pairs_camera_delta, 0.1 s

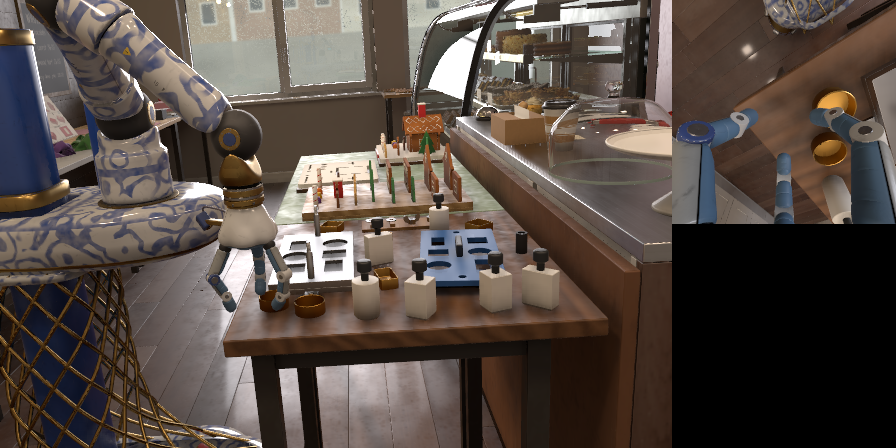R -124 113 966, 8 96 28, 88 -20 43, 64, tips 0 -40 147, 35 20 147, -35 20 147. Base. Camera 411, -7 -96 -27

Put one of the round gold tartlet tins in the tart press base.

position x=+0 y=-5 z=+1 rotation rx=+0.2 ry=+1.9 rz=+0.6 grip=+1 thumb thumb_x=+0 thumb_y=+0 thumb_z=+0 index index_x=+0 index_y=+0 index_z=+0 middle middle_x=+0 middle_y=+0 middle_z=+0 | base forward=+0 left=+0 turn_left=+0.0
